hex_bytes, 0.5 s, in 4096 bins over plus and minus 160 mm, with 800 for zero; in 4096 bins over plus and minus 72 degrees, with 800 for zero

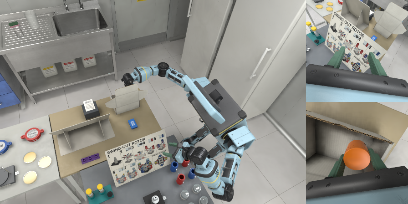R -143 1393 1177, 0 100 -1, 58 0 82, 59. L 136 1106 540, -70 57 44, 53 0 85, 61. Base. Camera 1483, 4 78 62, 100 -5 0

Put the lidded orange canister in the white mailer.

8058009D6800800800950800800800800800800725800800800
